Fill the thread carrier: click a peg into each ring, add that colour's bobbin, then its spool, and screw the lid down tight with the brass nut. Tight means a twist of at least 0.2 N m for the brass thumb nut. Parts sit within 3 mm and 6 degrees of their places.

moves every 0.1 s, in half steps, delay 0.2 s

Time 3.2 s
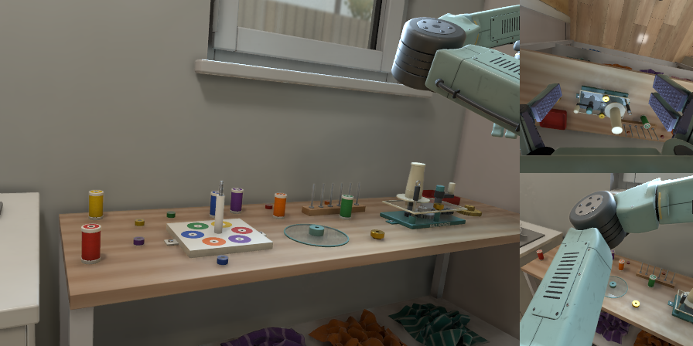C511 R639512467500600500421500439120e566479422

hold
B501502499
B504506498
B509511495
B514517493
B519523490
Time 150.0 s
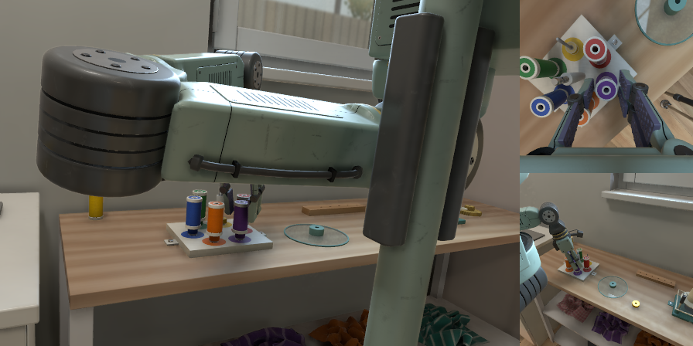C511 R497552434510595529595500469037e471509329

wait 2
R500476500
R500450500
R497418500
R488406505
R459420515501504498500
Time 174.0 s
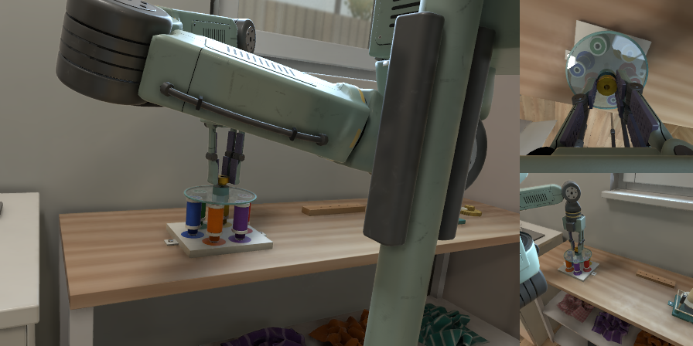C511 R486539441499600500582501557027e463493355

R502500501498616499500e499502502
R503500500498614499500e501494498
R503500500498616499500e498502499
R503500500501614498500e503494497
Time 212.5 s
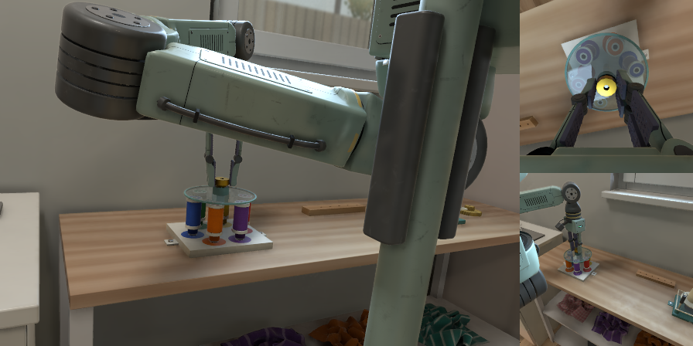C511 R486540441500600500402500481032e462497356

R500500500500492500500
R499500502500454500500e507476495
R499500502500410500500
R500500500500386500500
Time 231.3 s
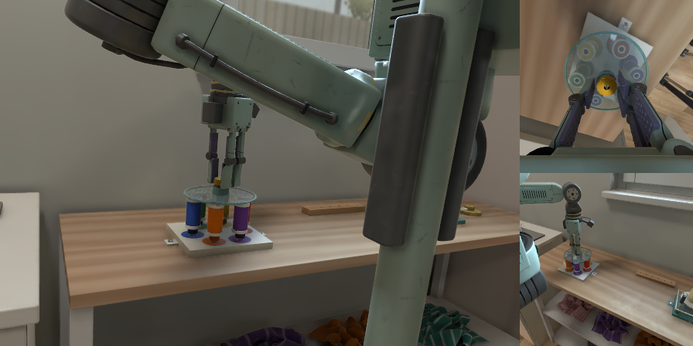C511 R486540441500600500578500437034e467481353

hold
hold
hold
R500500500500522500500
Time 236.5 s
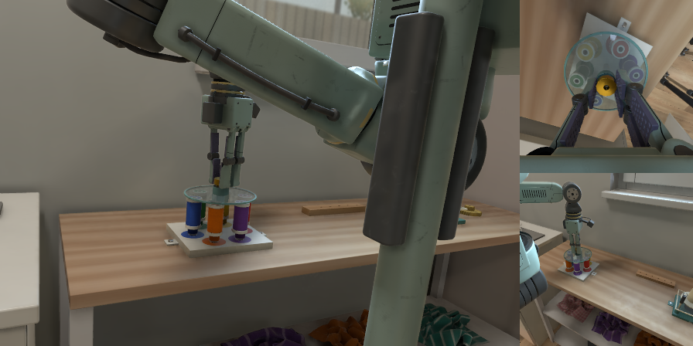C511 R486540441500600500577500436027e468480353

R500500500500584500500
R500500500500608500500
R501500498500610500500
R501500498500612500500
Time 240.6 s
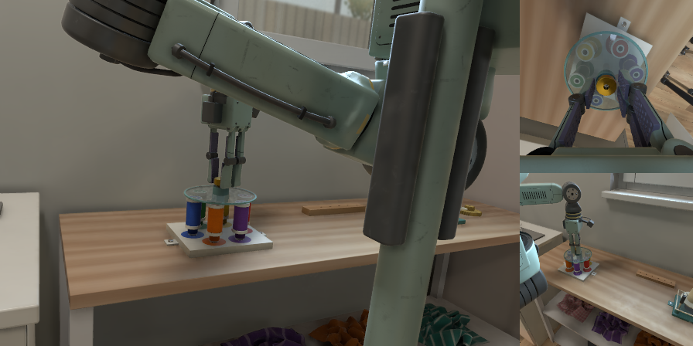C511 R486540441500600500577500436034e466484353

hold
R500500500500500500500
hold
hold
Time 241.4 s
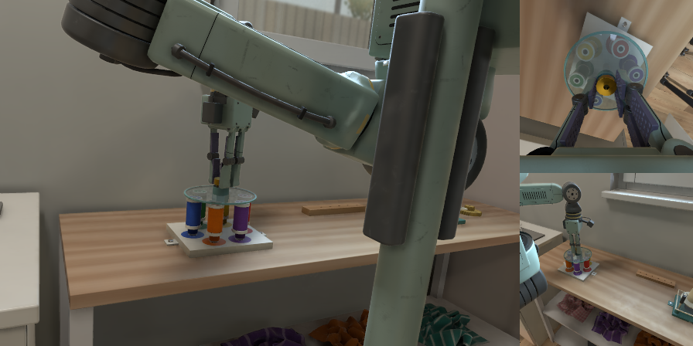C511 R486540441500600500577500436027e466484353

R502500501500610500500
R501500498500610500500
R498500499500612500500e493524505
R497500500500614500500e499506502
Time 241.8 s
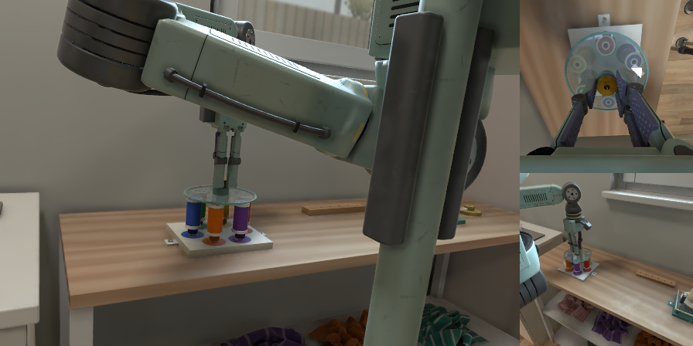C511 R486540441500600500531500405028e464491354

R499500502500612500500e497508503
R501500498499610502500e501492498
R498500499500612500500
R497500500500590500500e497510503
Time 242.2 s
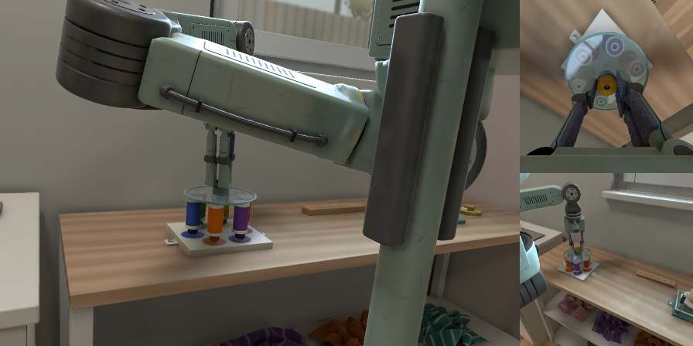C511 R486540441500600500455500411028e463494355

R499500502500550500500
hold
hold
hold
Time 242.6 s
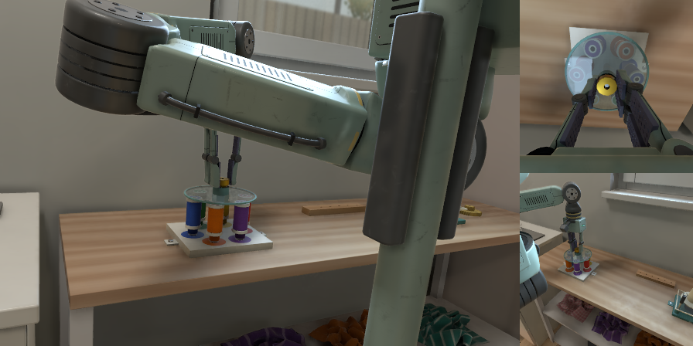C511 R486540441500600500413500451028e463495356

R498500499500534500500e505482494
R498500499500564500500e505482497
R498500499500554500500
hold
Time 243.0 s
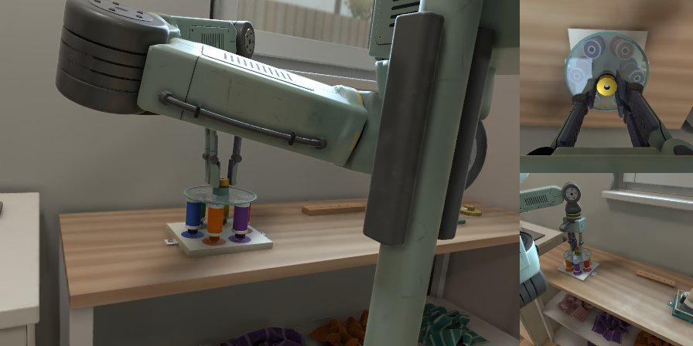C511 R486540441500600500409500458028e463495355

hold
hold
R499500502500502503510
R499500502500502503507
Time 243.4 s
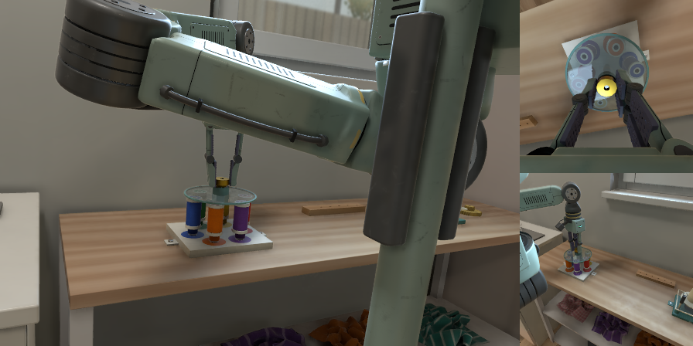C511 R486540441501600500402501480027e463494355

R499500502500500500500
hold
R500500500500476500500
R500500500500432500500
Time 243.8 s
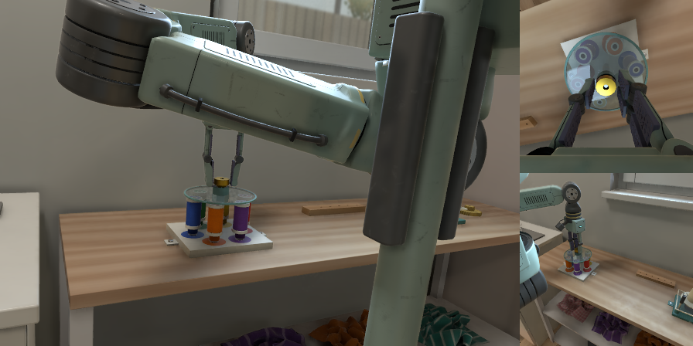C511 R486540441500600500402500481034e463494355

R500500500500398500500
R500500500500386500500
R500500500500386500500e518450492
R500500500500384500500
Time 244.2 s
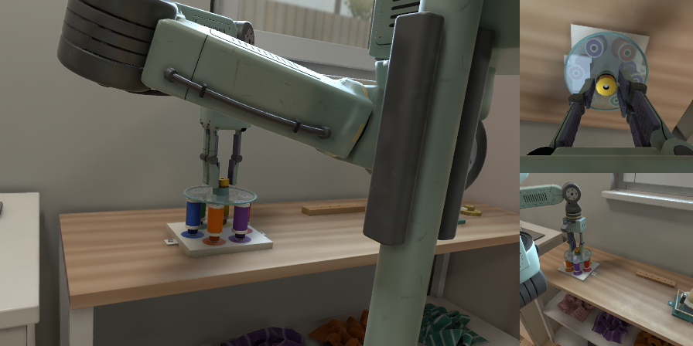C511 R486540441500600500423500436034e464490354

R500500500500384500500e508480497
R500500500500382500500e498504499
R500500500500386500500e494514500
R500500500500386500500e500502500
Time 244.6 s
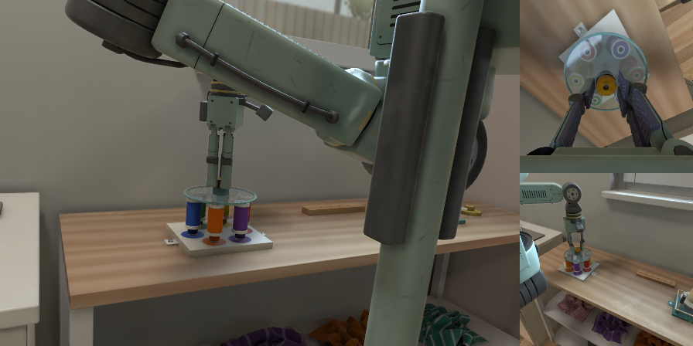C511 R486540441500600500495500400034e467481353

R500500500500384500500e500502500
R500500500500384500500
R500500500500408500500e503492500
R500500500500452500500
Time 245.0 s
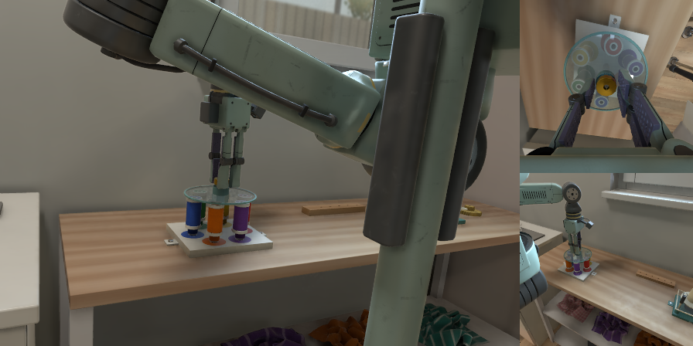C511 R486540441500600500569500428034e467483353

hold
hold
R500500500500500500485
hold
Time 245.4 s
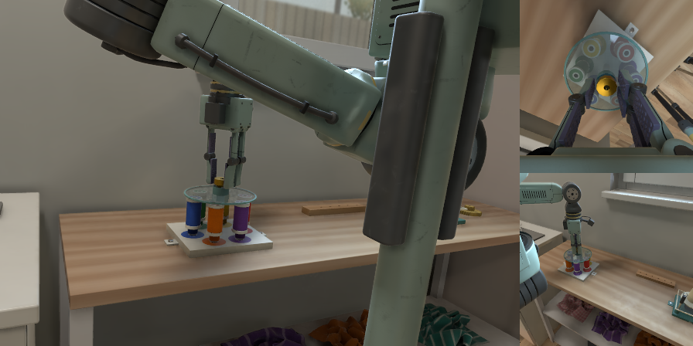C511 R486540441500600500588500453034e467481353

hold
hold
hold
hold
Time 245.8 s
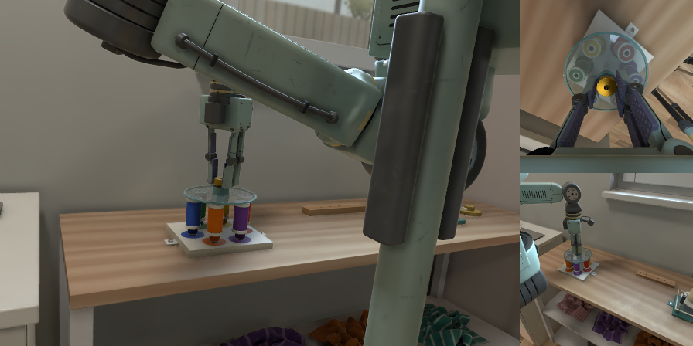C511 R486540441500600500588500453028e467481353

R501500498500522500500
R501500498500560500500
R501500498500590500500
R498500499499602502500
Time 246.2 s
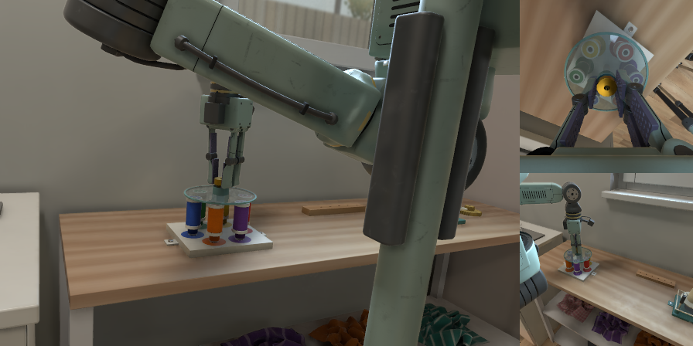C511 R486540442500600501584500445027e467482353

R498500499500606500500
R501500498500604500500
R501500498500602500500
R498500499499602502500e499502504
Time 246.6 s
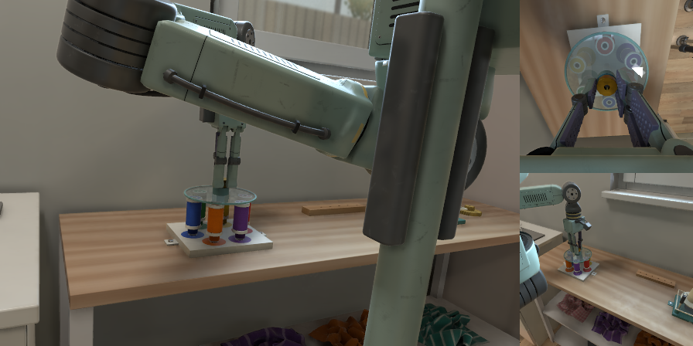C511 R486540441500600501528500404028e464490354

R497500500499602502500
R500500500500602500500e500500500
R498500499500602500500e501496498
R498500499500600500500
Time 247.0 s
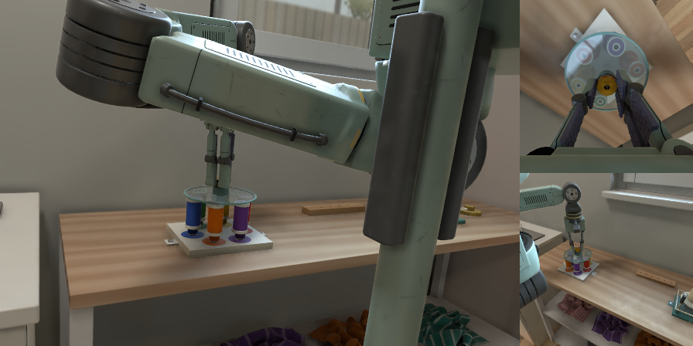C511 R486540441500600500459500409028e463493355

R496500502500580500500
R499500502500546500500
hold
hold
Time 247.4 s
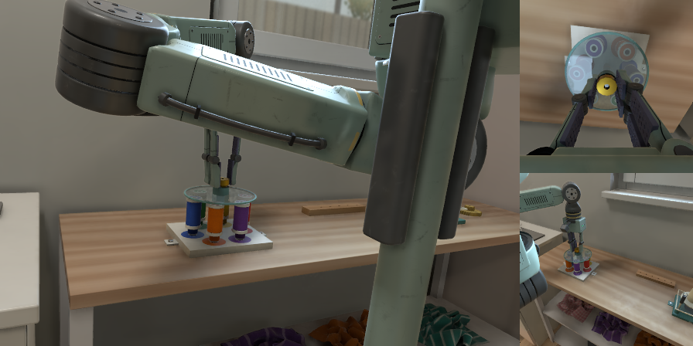C511 R486540441501600500414501449028e463496355

R498500499499536502500e505478494
R498500499500564500500e505482497
R498500499500552500500
R497500500500524500500
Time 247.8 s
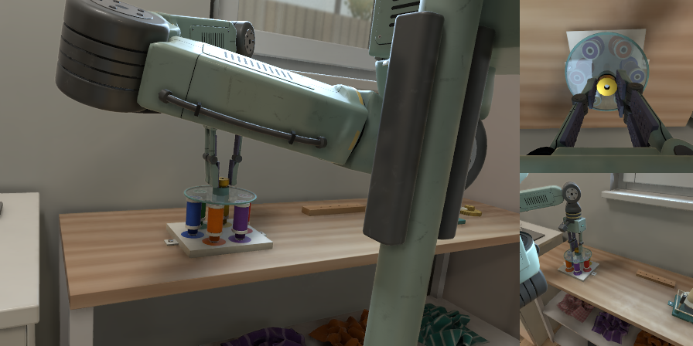C511 R486540441500600500407500464028e463495355

hold
hold
R499500502502500501510
R499500502502500501507
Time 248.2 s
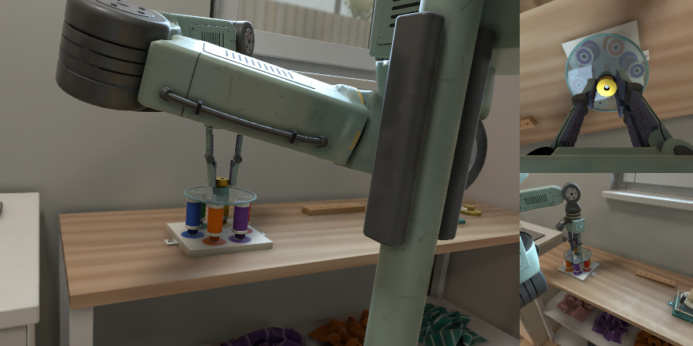C511 R486540441501600500402501480027e463494355

hold
hold
R500500500500492500500
R500500500500458500500
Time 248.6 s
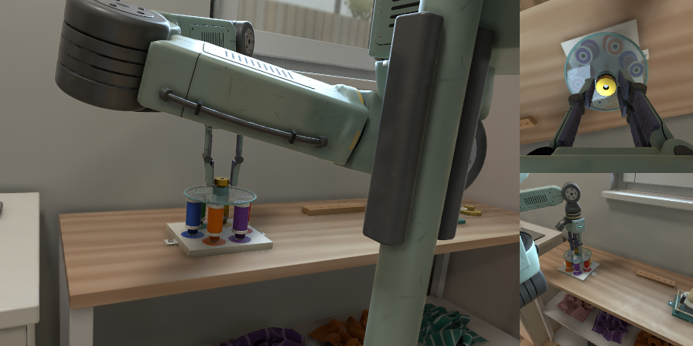C511 R486540441500600500402500481034e463495355

R500500500500418500500e511464493
R500500500500398500500
R500500500500392500500
R500500500500392500500
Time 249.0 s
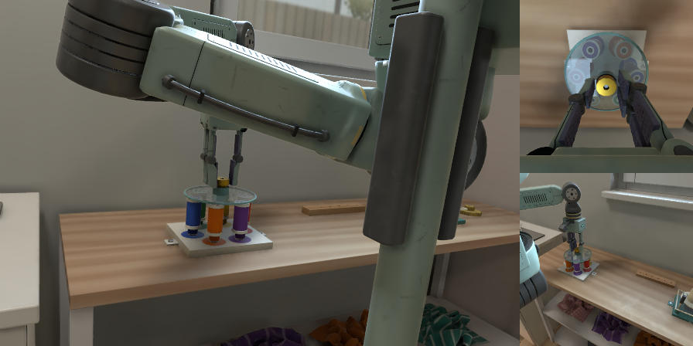C511 R486540441500600500416500446034e464491354

R500500500500392500500
R500500500500394500500e507482498
R500500500500392500500e504488498
R500500500500394500500e497506500
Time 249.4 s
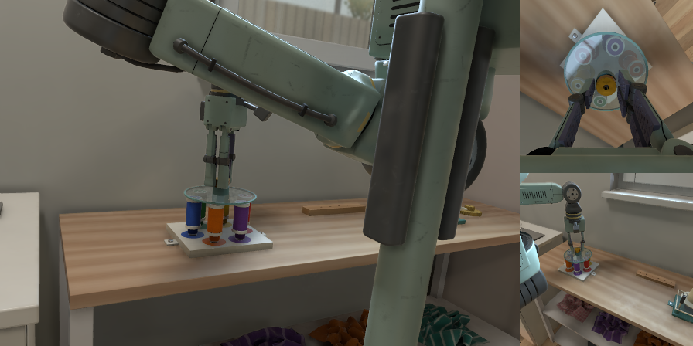C511 R486540441500600500476500403034e467483353

R500500500500392500500e501498498
R500500500500392500500e497508500
R498500499500400500500e500500500
R500500500500434500500
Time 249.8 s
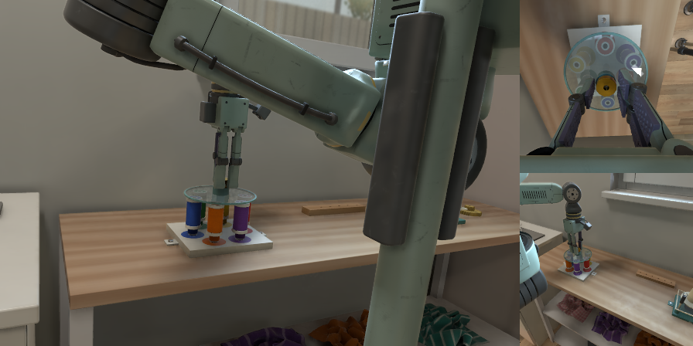C511 R486540441500600500548500412034e467482353

R500500500500474500500
hold
R499500502500500500485
R500500500
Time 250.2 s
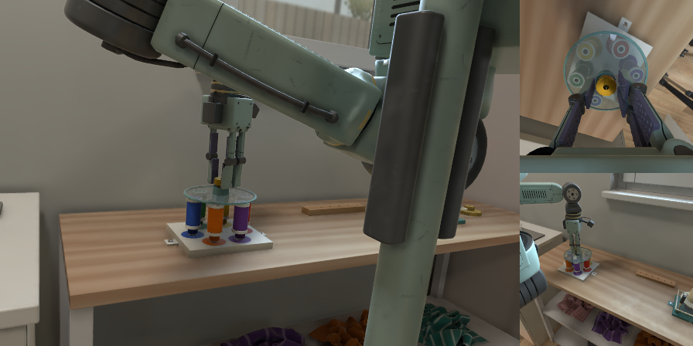C511 R486540441500600500578500438034e467481353

hold
hold
hold
hold
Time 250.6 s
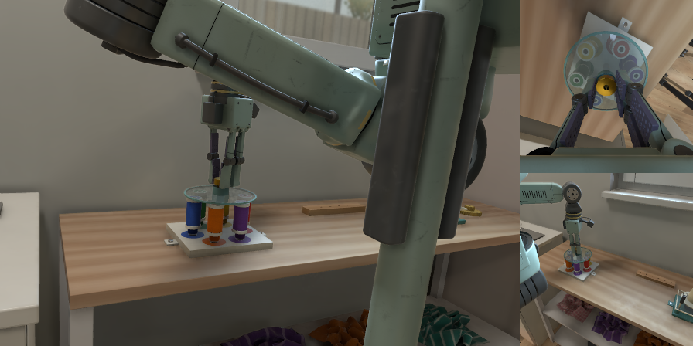C511 R486540441500600500578500438028e467481353

R500500500500508500500
R500500500500542500500
R500500500500582500500
R500500500500606500500
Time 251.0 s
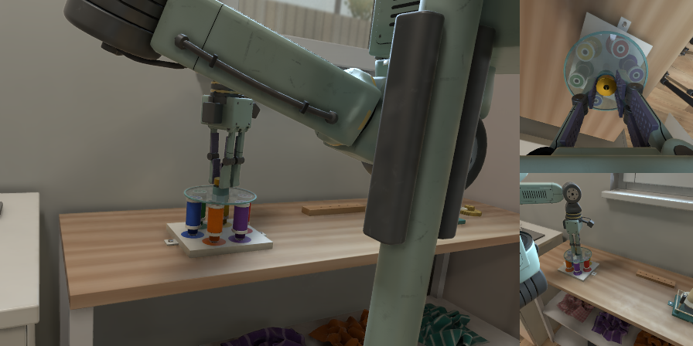C511 R486540441500600500575500434027e467482353

R503500500500614500500
R501500498500612500500
R498500499500612500500
R497500500500610500500e497510503
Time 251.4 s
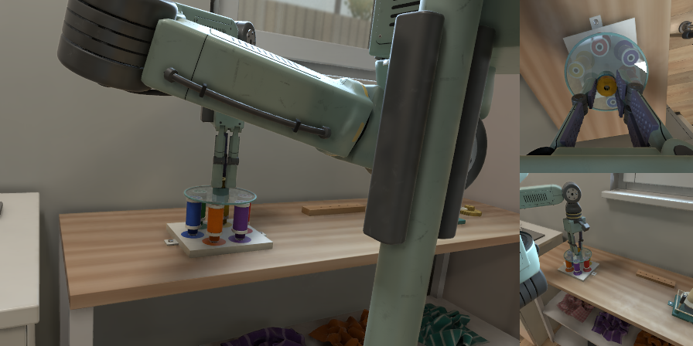C511 R486540441500600500512500401027e464490354

R501500498498612499500e500500503
R498500499500612500500e503492500
R497500500500604500500e501494498
R497500503502568501500
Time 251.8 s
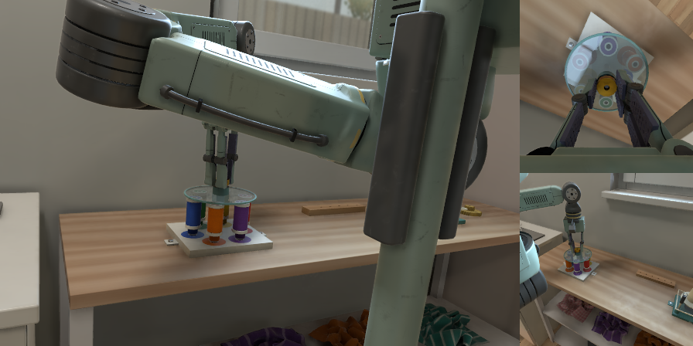C511 R486540441500600500439500421027e463494355

hold
hold
hold
R498500499500536500500
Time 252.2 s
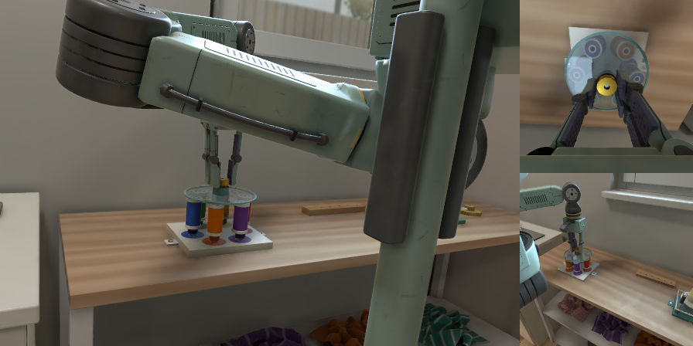C511 R486540441500600501413500450027e463494355

R498500499500564500500
R498500499499554502500
R497500500499524502500
hold
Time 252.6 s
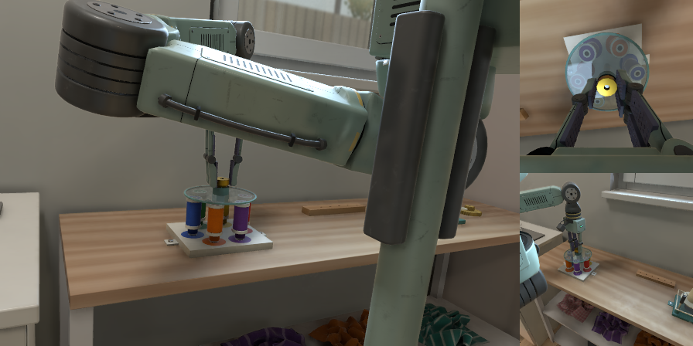C511 R486540441500600500403500475028e463496355

hold
R499500502500500500510
R499500502500500500507
hold
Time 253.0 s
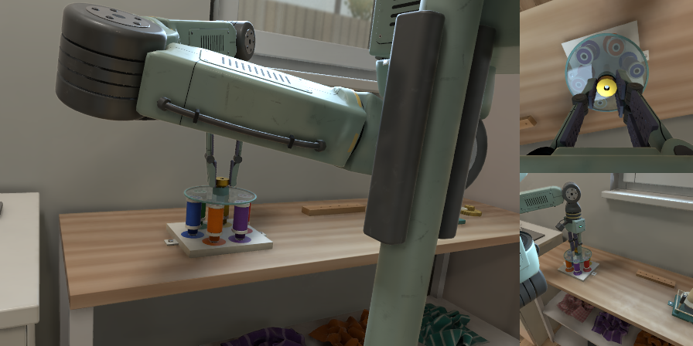C511 R486540441500600500402500480027e462497356

hold
R500500500502492501500
R500500500502454501500
R500500500500414500500
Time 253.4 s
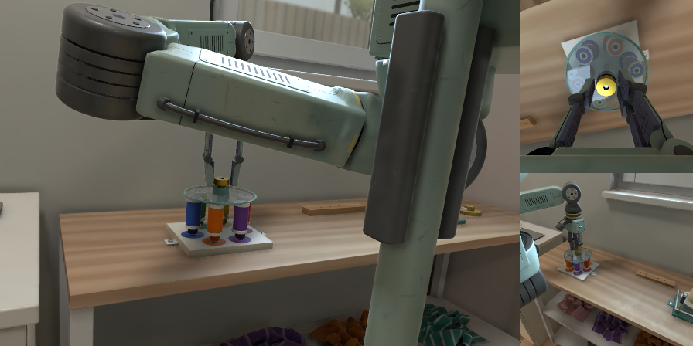C511 R486540441500600500402500479034e462497356

R500500500500390500500e513454490
R500500500500386500500
R500500500500386500500
R500500500500382500500
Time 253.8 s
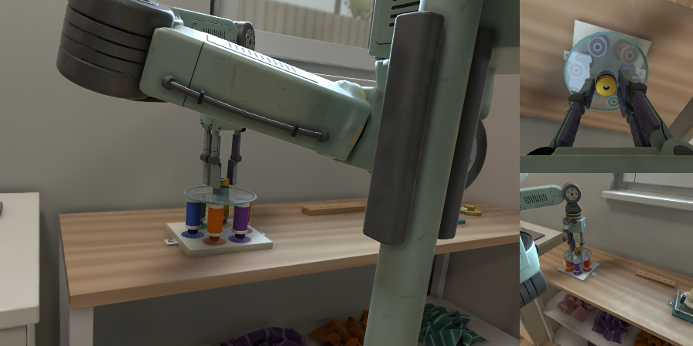C511 R486540441500600500430500428034e464492355

R500500500500386500500
R500498500501384498500e507484495
R500500500501384498500e503496497
R498500499500386500500e498506499
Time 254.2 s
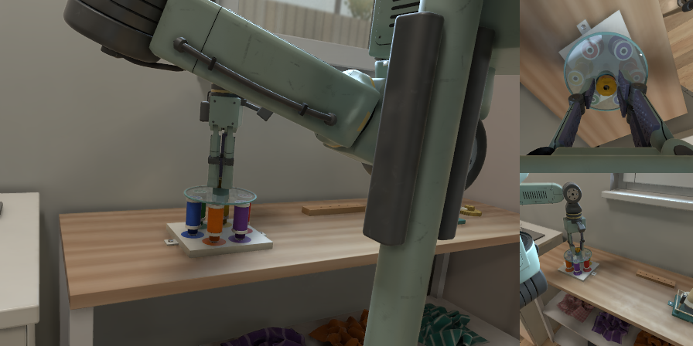C511 R486540441500600500505500400034e467482353

R500500500499386502500e500498500
R500500500500394500500e497508500
R500500500500430500500
R500500500500470500500
